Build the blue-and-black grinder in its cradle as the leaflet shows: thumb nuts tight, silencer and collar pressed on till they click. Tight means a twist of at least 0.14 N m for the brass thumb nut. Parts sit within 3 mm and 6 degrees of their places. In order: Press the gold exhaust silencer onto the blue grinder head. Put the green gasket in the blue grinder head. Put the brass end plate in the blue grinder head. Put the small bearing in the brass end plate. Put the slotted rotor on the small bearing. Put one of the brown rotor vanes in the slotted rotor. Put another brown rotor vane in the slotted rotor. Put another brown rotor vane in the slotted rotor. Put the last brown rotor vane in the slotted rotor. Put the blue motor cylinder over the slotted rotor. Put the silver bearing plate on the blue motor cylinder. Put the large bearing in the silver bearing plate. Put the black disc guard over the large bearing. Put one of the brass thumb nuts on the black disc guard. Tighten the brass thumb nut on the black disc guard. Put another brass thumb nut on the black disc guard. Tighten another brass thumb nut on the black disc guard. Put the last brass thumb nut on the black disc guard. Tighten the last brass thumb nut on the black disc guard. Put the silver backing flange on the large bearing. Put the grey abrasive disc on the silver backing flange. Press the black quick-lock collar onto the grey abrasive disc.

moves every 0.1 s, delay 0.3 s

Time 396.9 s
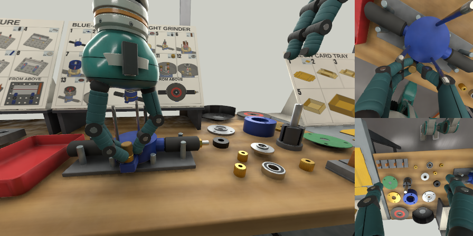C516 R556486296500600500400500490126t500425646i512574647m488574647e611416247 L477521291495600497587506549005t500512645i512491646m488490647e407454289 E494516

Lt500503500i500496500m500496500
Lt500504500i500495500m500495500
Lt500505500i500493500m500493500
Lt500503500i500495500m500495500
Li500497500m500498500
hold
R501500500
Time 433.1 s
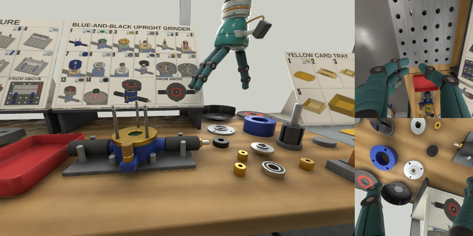C516 R533500338503599514409509459126t500424645i512602629m488602629e596444292 L376486281500600500507500600019t500519645i512482646m488482647e360442210 E494516

R539501536504508498500
R536501538504508498500e497502503
R532502542503507498500e491502506
R529501545503507498500
R525502547503507498500
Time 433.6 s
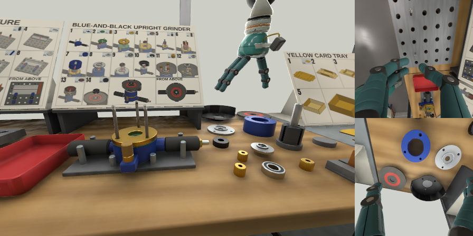C516 R557501356509598519404514474126t500424645i512602629m488602629e602446289 L376486281500600500507500600019t500519645i512482646m488482647e360442210 E494516

R522504547503506498500
R518512541503505498500
R514521532503504498500
R508525520
R503524509
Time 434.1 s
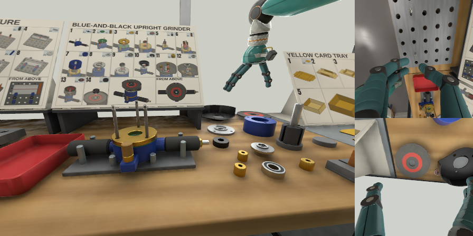C516 R573502380514597522402517488126t500424645i512602629m488602629e591450297 L376486281500600500507500600019t500519645i512482646m488482647e360442210 E494516

R500516503501500500500
R499507501
R499503500
hold
hold
